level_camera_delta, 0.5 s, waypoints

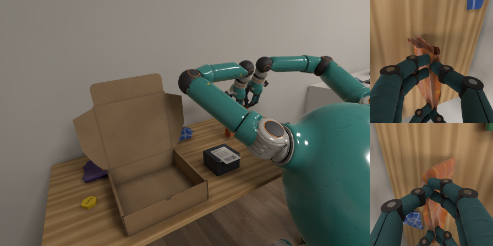R 304 377 1075, -19 91 36, 44 41 -80, 0, tips 0 -6 145, 12 3 146, -12 4 147. L 207 378 1022, -19 91 37, -42 -41 81, 0, tips 0 8 145, 12 -8 147, -12 -8 147. Base. Camera 1362, -3 39 92, 100 9 0

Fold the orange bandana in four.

R527528454493500496501t500526483i500480488m500477487 L522528455493500497500t500472484i500522489m500522489
